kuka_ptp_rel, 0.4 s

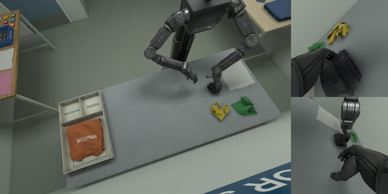R joints 41 59 -73 119 54 -42 4, 405 -142 101, 0 0 -100, 54 84 0, 46, tips 13 11 104, 18 69 106, 3 68 105, -10 69 102, -23 71 92. L joints 68 19 -114 86 26 -63 107, 520 55 17, 0 0 -100, -99 -14 0, 81, tips 13 17 100, 18 -87 105, 3 -87 105, -11 -88 102, -24 -84 88. Torso joints 820. Base. Camera 857 -624 1187, -36 3 -93, 27 96 -7

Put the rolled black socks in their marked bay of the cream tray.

R: GRIP(45.8)
L: GRIP(71.8)
L: SET_thumb({thumb_x -0.1, thumb_y -12.9, thumb_z 4.6})
L: SET_index({index_x 0.0, index_y 2.1, index_z 0.2})
L: SET_middle({middle_x 0.0, middle_y 1.1, middle_z 0.9})
L: SET_ring({ring_x 0.0, ring_y 2.0, ring_z -0.1})
L: SET_little({little_x -0.1, little_y 0.8, little_z -0.5})
